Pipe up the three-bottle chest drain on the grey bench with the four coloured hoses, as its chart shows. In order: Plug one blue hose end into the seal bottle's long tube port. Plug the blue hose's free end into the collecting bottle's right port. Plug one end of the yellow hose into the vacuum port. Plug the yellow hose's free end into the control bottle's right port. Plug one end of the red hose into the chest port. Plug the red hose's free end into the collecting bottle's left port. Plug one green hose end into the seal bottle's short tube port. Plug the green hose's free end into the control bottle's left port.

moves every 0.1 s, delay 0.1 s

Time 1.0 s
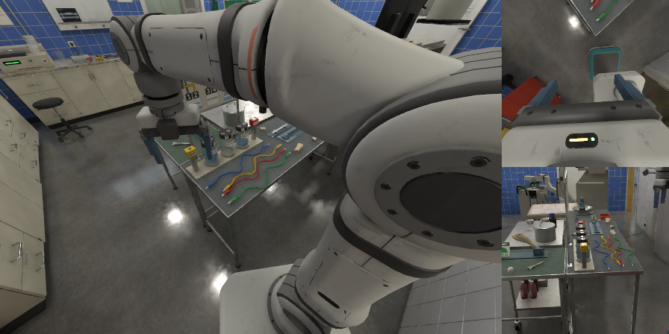C543 R458569328500600501599500514110e529516269

hold
B504500502
B513500508
B524500517
B533501527
B540501534
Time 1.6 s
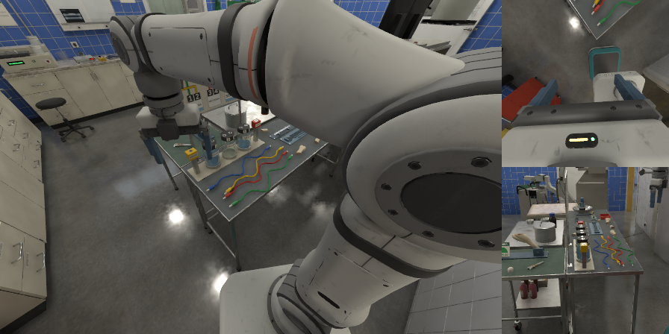C543 R458569328500600501599500514110e530516268

R500500499 B543501538
B542502539
B536502536
B527502531
R500499499 B515503520
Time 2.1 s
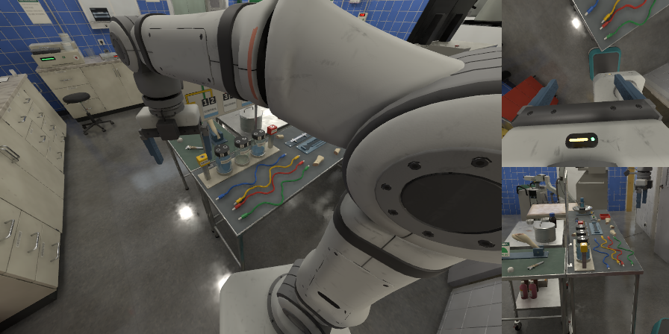C544 R458569328500600500599500514110e530516267

hold
hold
hold
hold
hold
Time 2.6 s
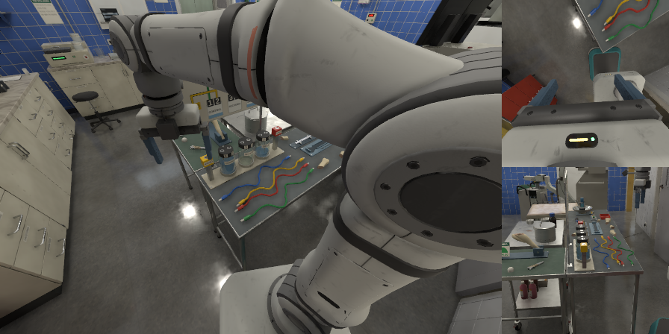C543 R458569328500600501599500514110e529516269

hold
R507506507500496499460 B500500500
R516513515499492497460
R524519523498488495460
R529524528498484494460
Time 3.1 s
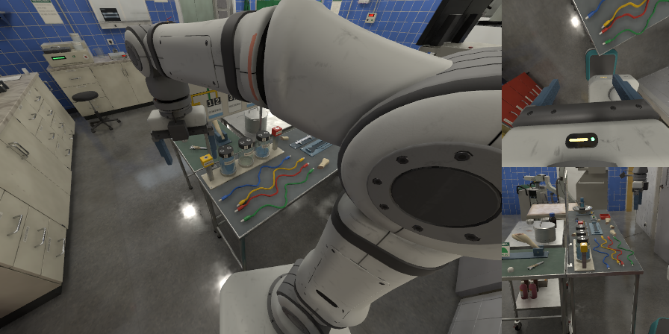C543 R463573332503600500598498522098e529516270

R534529534498481493460
R538532537498480492460
R539532538498479491460
R539532538498478491464
R539532539498479491500
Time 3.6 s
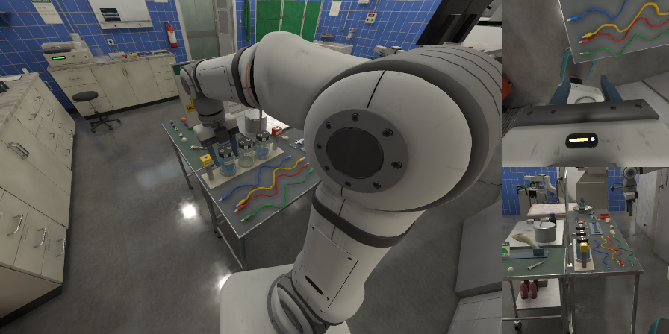C543 R482589352517599499582487556053e525517277

R539532539498479491500
R539532539498479492500
R539532539498478492500
R539531540499478491500
R538531540499479491500
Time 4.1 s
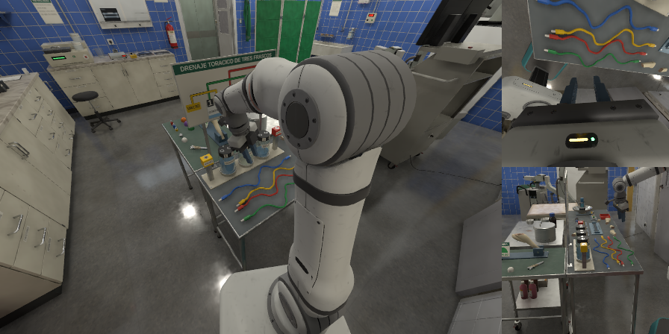C543 R503606373532595504550480584031e521519290

R538532540498479492500
R538532540498478492500
R537532541499478492500
R535531541499479492500
R534531543498479491500
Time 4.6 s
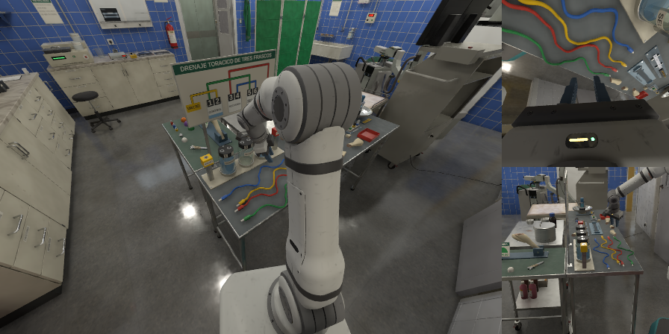C543 R524624395542589515510479597031e520525307

R533531546498478491500
R530531547499478492500
R528530548499478492500
R527530549499478492500
R525530551499478492500
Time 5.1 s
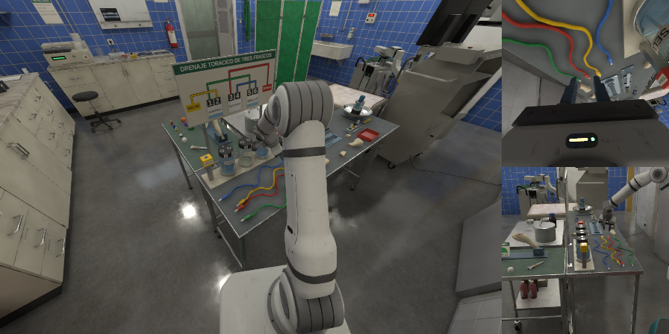C543 R541641420547583529468485594031e522536327

R524529551498478492500
R522528551498479492500
R520527548499480492500
R518524543500482493500
R513517532500486495500
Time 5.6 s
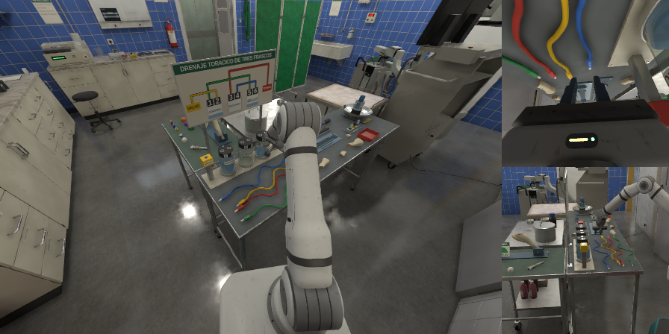C543 R553656446545578543434497575031e528553345

R508510522500491497500
R503505513501495498500
R501502506501497499500
hold
R500500501
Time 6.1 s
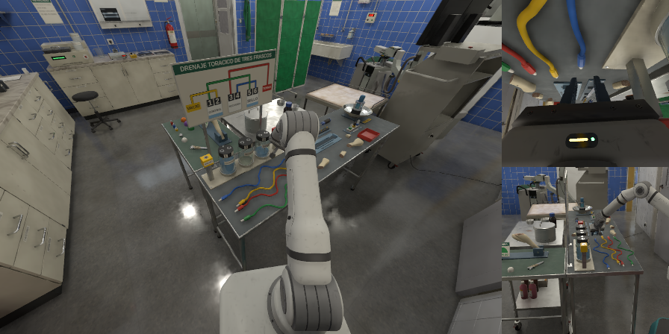C543 R557661454543576549425500566031e531561351

hold
R500500500
R500501499500501500500
R500510497500503500500
R501520495499505501500
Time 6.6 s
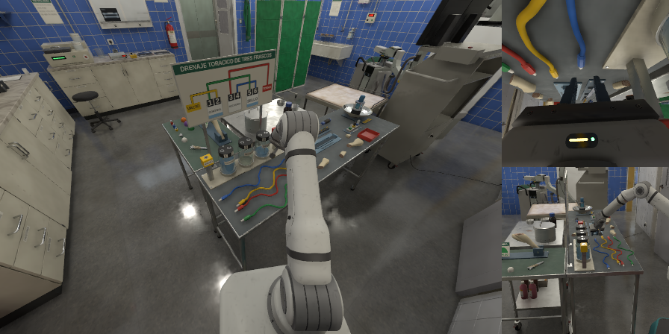C543 R557661455543576548426500567031e531562352

R501522496499504501500
R500520498500502500500
R500517499
R500514499
R500507500
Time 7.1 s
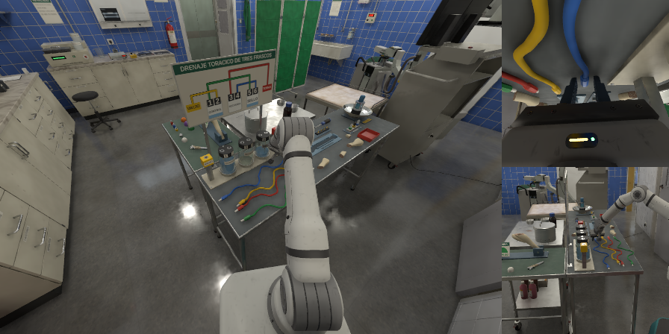C543 R557672453545577546429500570031e531568355

hold
hold
R500503500499500501469
R500501500
hold
R500499500500501501500
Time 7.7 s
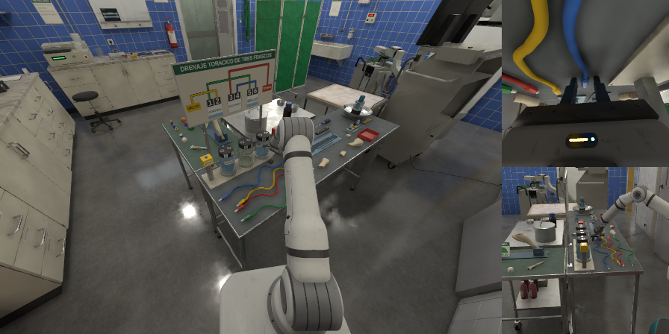C543 R557672453545577546429500570027e531568355

R501490498500504505500
R501479496500508510500
R501466495500512515500
R500459494500515520500
R496458495501517524500
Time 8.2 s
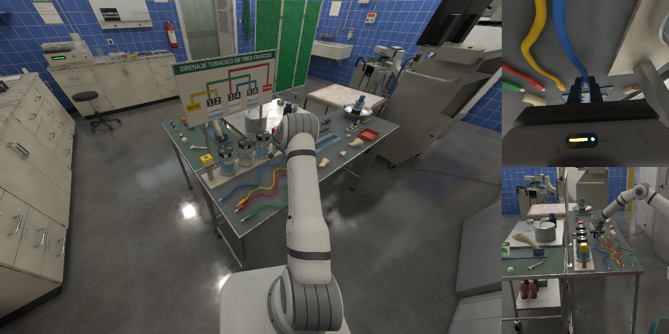C543 R557664452539583541438490578014e533562352

R490460497501519526500
R484465500500519527500
R480470502500519527500
R479472503501520527500
R478472503501520527500
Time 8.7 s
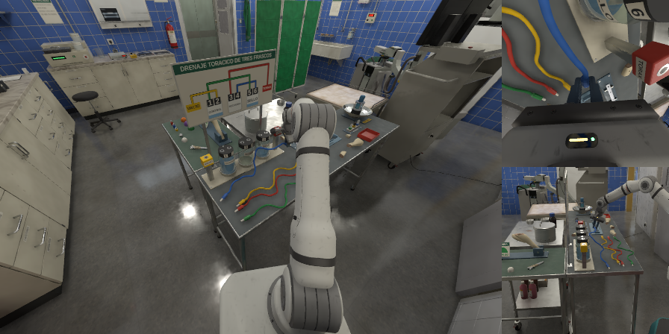C543 R551644451509594534478469592014e538554345

R479471503500519527500
R479471503500519527500
R479470504501520527500
R479471505501520527500
R478474508501519527500
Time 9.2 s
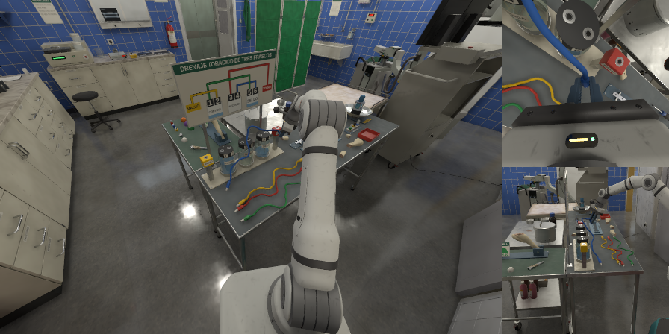C543 R539628452475589538530469590014e541550342

R475479512501519526500
R472487516501518525500
R471494519501516523500
R477499517500512517500
R485500512500508511500
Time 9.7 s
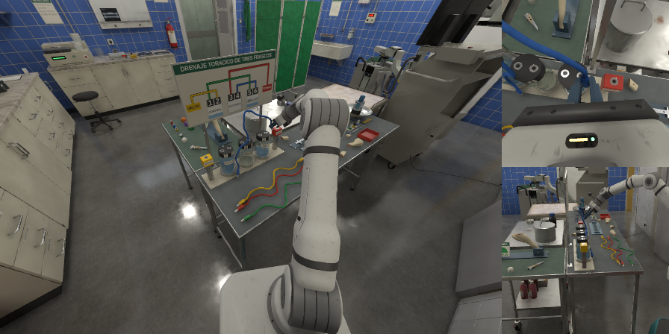C543 R525619460452571552568492573014e541550342

R492499506501504506500
R496500502500502503500
R498500501500501502500
hold
hold
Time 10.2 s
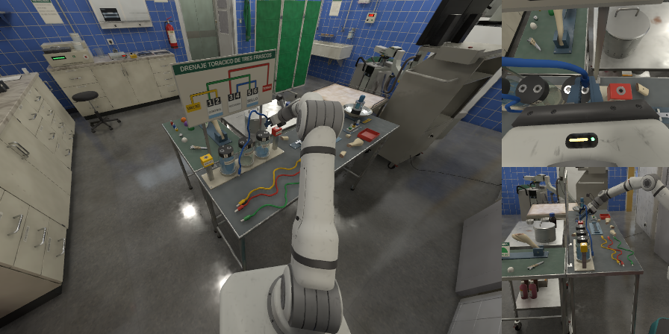C543 R521619463449565557574500567014e540551343

hold
hold
hold
hold
R498505497
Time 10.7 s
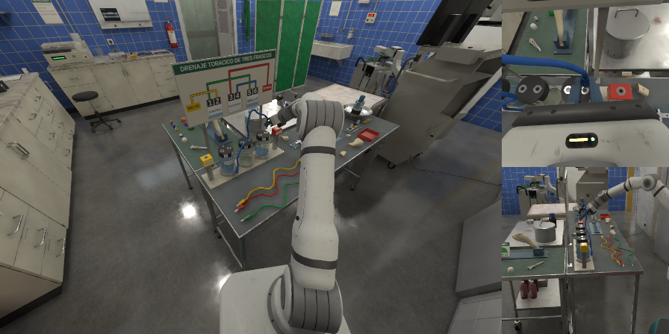C543 R521619463449565557574500567014e540551343

R498510494
R498511495
R500509498
R500508500
R500508500
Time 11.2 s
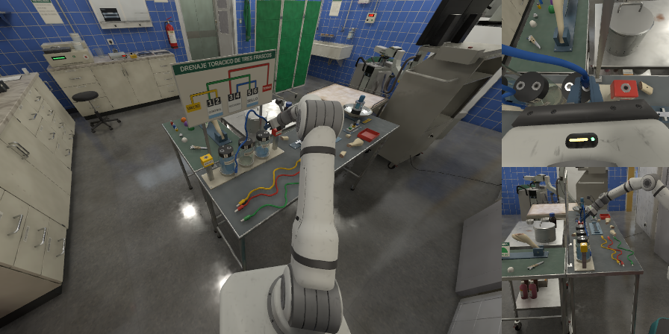C543 R520623462449565557574500567014e540551343

R500509499499500500500
R499510499
R500509499
hold
hold
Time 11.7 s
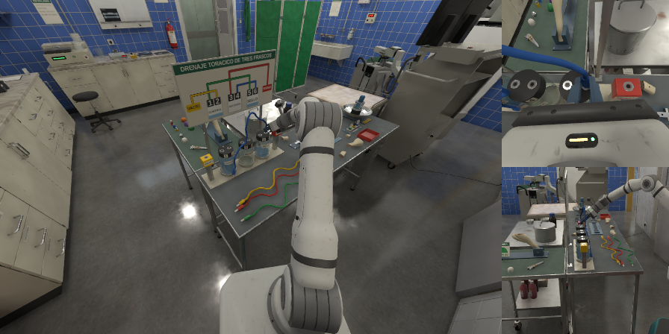C543 R520627462449564557574500567014e540553345

hold
R499511500498500499500
R498518501497500498500
R498524501
R498528502496500498500
R498528502
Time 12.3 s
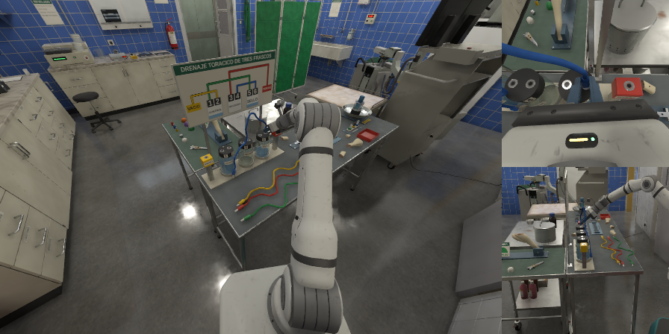C543 R520628463450564558574499567014e540554346

R498525502
R498517501496499499500
R499509500497499500500
R499503500
R500498499498500500500
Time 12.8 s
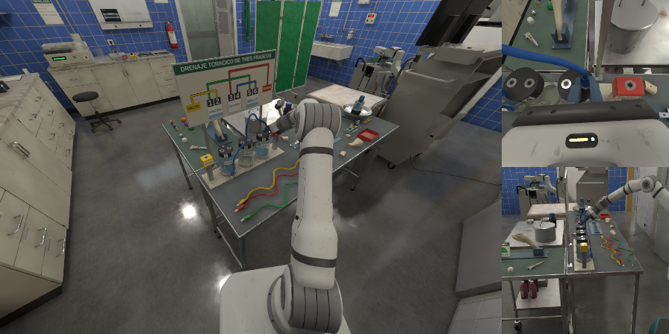C543 R520629463449564557574500567014e540553346

R500497499
hold
hold
R500498499500500500514
hold
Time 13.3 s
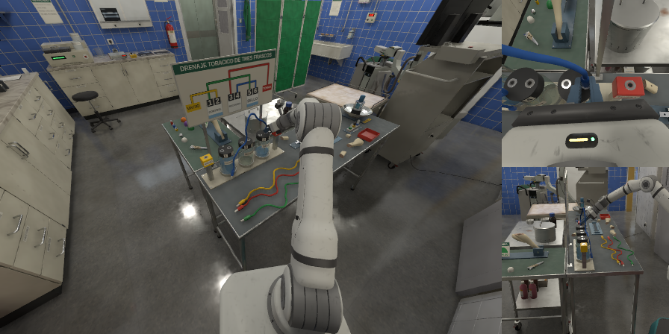C544 R520628462449565556574500567014e540553345

R500499499
R501499498
R507500491
R513499483499501500500
R515499470498502501500
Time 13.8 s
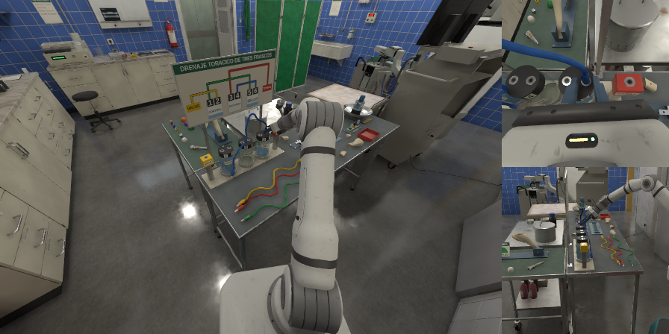C544 R522628459449565556574500567028e541552344

R511502460496502502500
R494506455493503502500
R476510453491505502500
R466513453490505502500
R464513454490505502500
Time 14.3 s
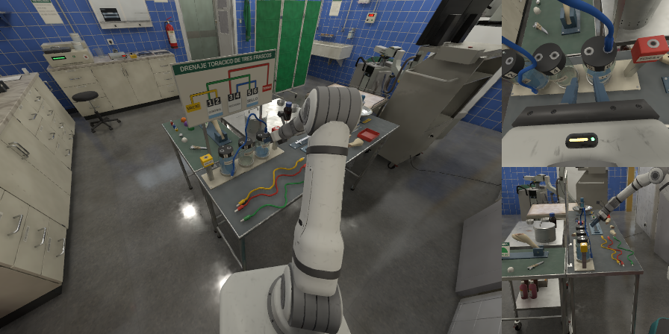C543 R519631437450569553579510561028e540540332

R463513455491505502500
R462513454491505502500
R463513454490505503500
R464513456490505503500
R467512459491504502500
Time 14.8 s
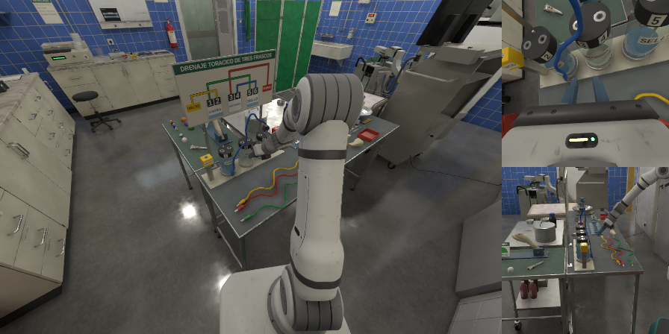C543 R499638412452575545583524550028e530531320

R471510464493504502500
R479507473495503502500
R486505483496501501500
R492503490
R496502495499500500500
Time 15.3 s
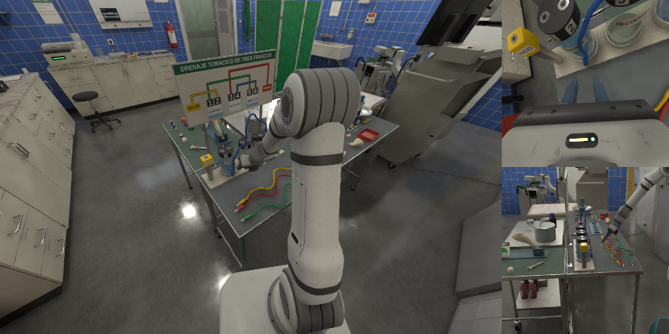C543 R487643397452579539585531542028e524528314

hold
hold
R500500500
hold
R499501501500500501505
R496507505
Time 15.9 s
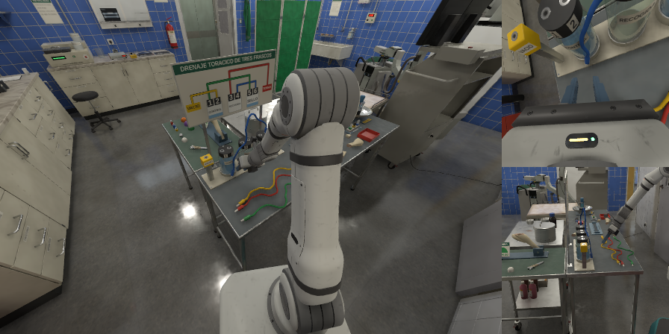C543 R486643396452579539585531542028e524528313

R491516511500500502500
R486524517501499503500
R483530521501499503500
R482532521501499503500
R482530520502499502500
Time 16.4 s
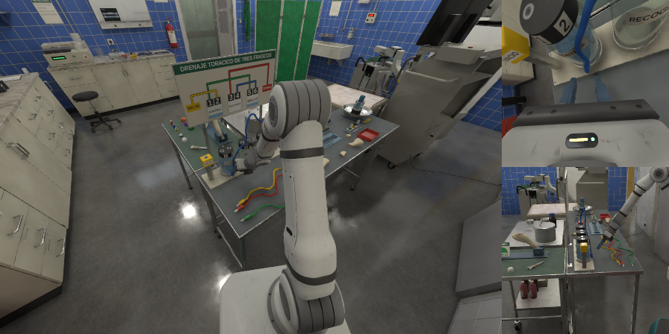C543 R480653403449576539584534543033e520535325

R486523515
R490515509500500501500
R494508504500500501500
R497503502
R499501500
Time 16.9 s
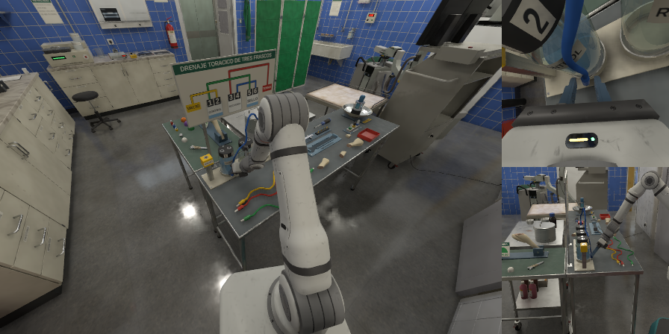C543 R473665410446575539582536544033e516545336

R500500500
hold
R500500500
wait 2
R505493496
R511485492
R516477488
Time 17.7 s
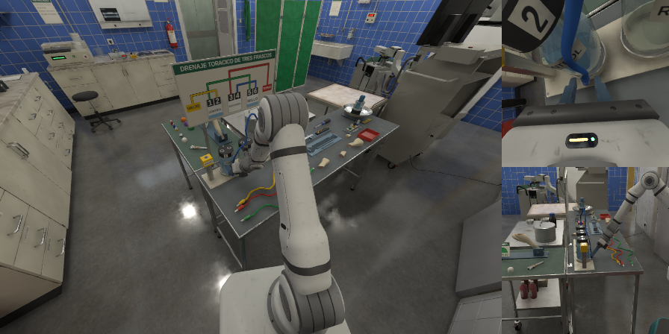C544 R474664410446575539582536544033e516544335

R517475487
R515478489
R511484492
R506492496
hold
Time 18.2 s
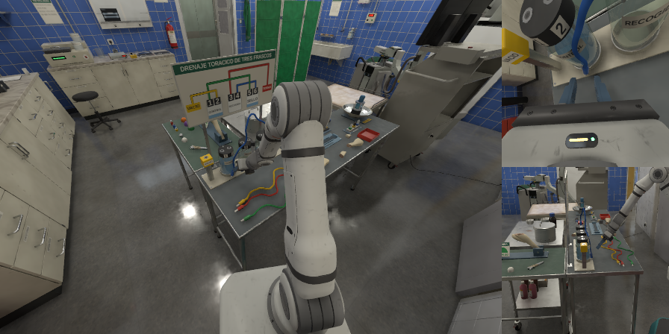C543 R482653404446574540582536544033e522535326

R500500500
hold
R499501500
R495507504500498500500
R491514508499497500500
R486521512499496501500
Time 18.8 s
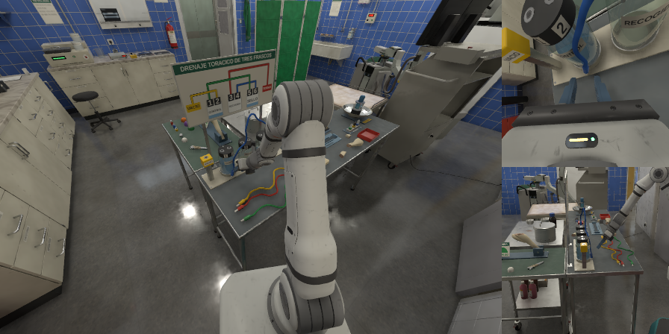C543 R481653405446575539582536545033e522536327

R483524512499496501500
R486520510
R490513507
R495507503
R497504501
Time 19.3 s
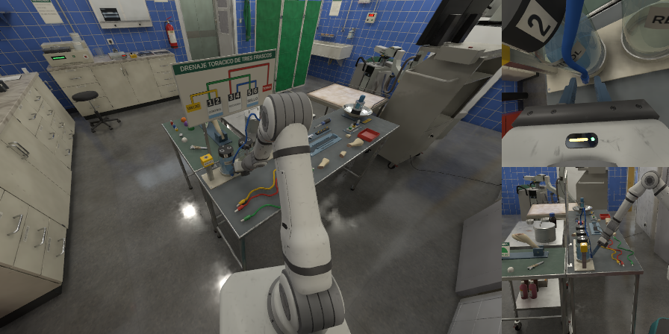C543 R474664410444575535579537549033e518545336

R499501501
hold
R500500500
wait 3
R500499500500500500467
hold
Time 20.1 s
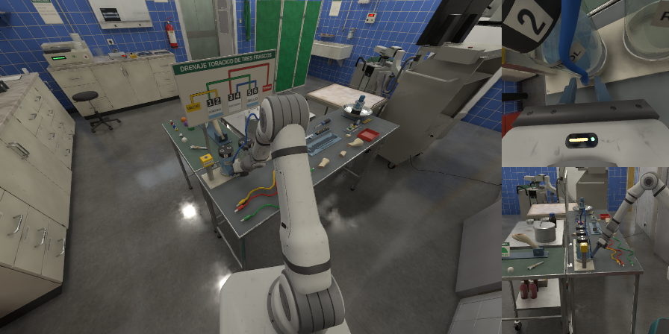C543 R473665410444575535579537549033e517546337

R500500500
hold
hold
hold
R502494497501499500500
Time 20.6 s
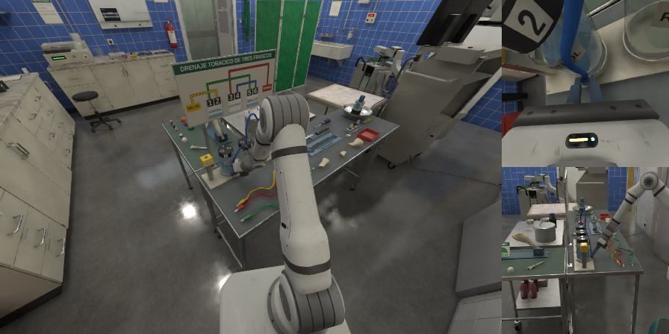C543 R473665411444575535579537549015e517546337

R505485493502499498500
R509473490503499497500
R513462487504499495500
R518454494505499494500
R523450505506498493500
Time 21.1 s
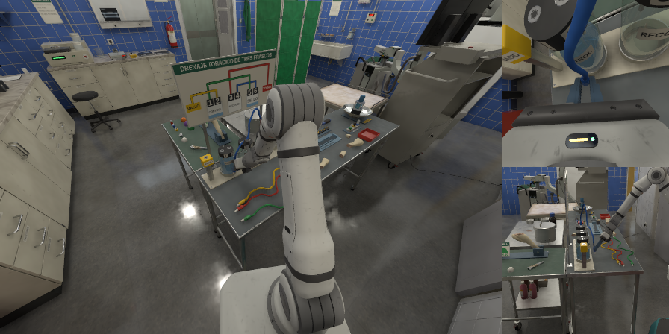C543 R478651406447576538580530552015e519537328

R527452519506498493500
R528456532506499493500
R527461540506499493500
R524465545506498492500
R519472548506498493500
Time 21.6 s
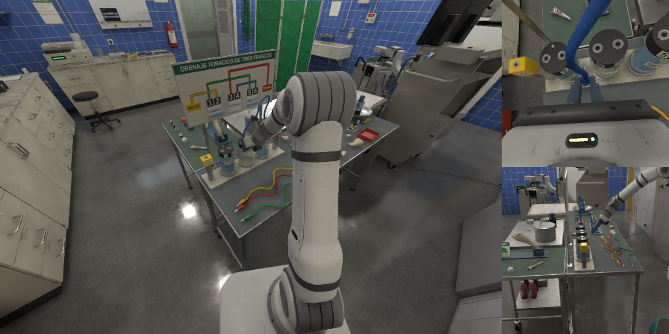C543 R492627421456577545581513557015e526530318

R510482550506499494500
R502492543505500495500
R497498530503500497500
R497500517502500499500
R498501508
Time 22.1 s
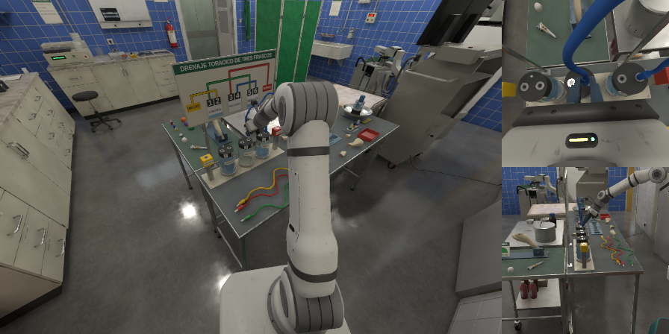C543 R495621442462578551581501559015e526536328

R499500504501500500500
hold
R500500500
hold
R500500500
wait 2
R500506500
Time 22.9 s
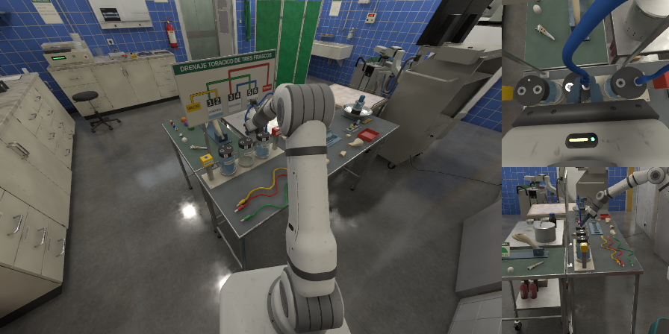C543 R495621444462577551581500559015e525538330

R499512501
R499513501
R501509500
R503506496
R504507495
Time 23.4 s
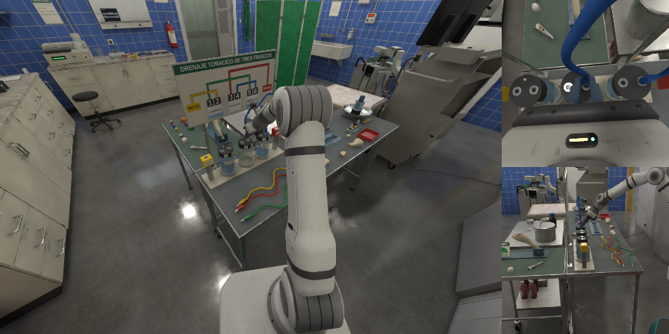C543 R494624445462576552581500559015e525539332

R503510497
R500514500497500498500
R498511503
hold
hold
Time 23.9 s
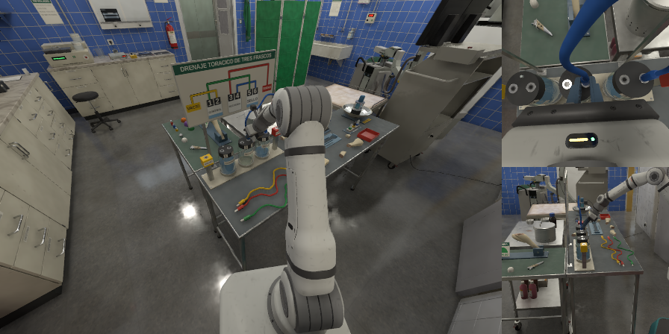C543 R495627444463577551581500559015e525540332

hold
R499512502499500499500
R499519502498500499500
R499525502
R498530502496500498500
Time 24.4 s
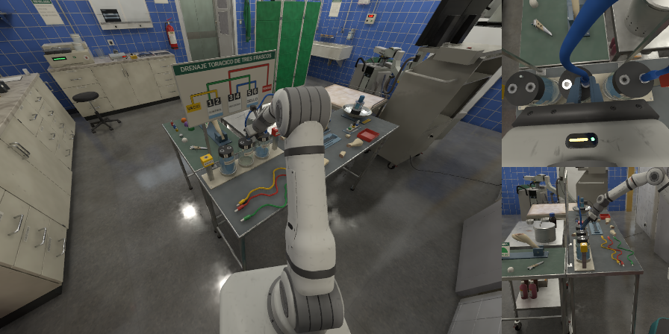C543 R495627444463577552581499559015e525540333

R498531502
R498525502
R499517502497500499500
R499509501
R500503500498500499500
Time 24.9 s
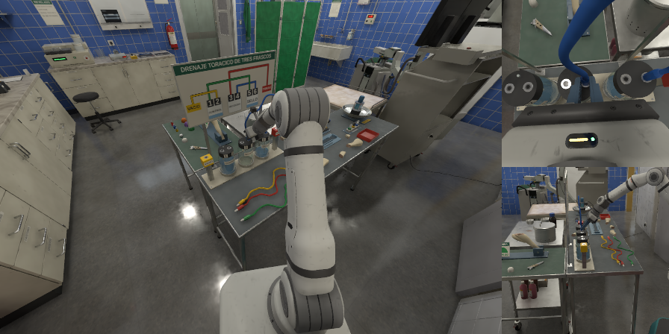C543 R495629444462576552581500559014e525540334

R500498500499500500500
R500497500
hold
hold
R500497500500500500514
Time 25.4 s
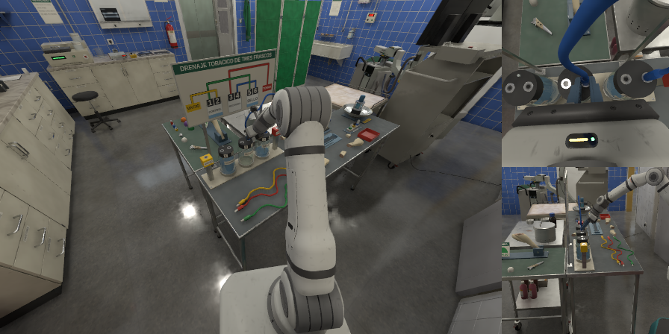C543 R495629443462577551581500559014e525540332

R500498500
hold
R501499498
R507501490498502500500
R514500480496503500500
R518500467492506501500
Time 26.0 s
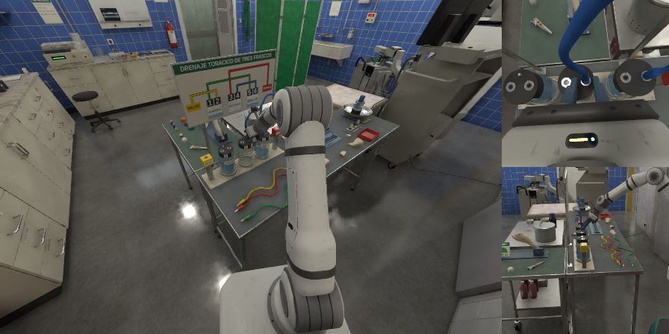C544 R496629442463578551581501558028e525539331

R518505459487510502500
R509513457481515501500
R498519459476518501500
R492521461474519502500
R491522461474519502500
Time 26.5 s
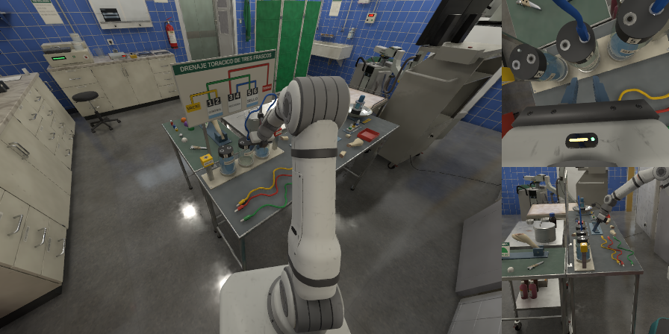C543 R502633422470589535592516537028e526533323

R491522461474519502500
R490521462475519502500
R490520462475519502500
R490519461474519502500
R489518462474519502500
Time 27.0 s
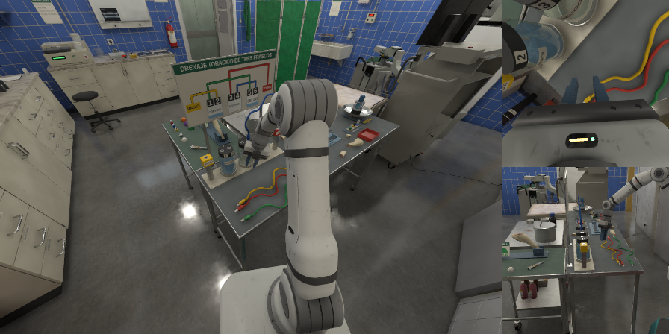C543 R497645401473596500596527491028e523535326

R488518462475519502500
R489518462475519502500
R489517463475519502500
R489516467477517502500
R490514471480515502500
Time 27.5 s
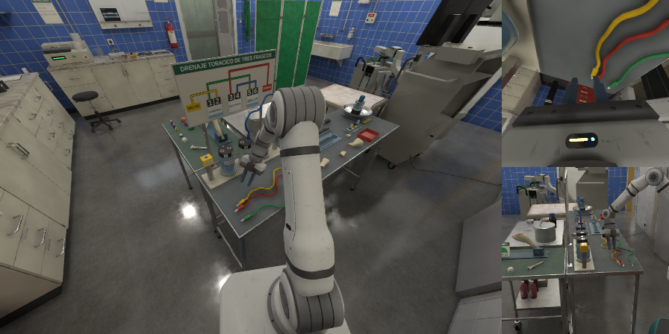C543 R491655380463587467583515447028e522541332

R493509478485512501500
R496506485490508501500
R497503492495504501500
R498502496497502500500
hold
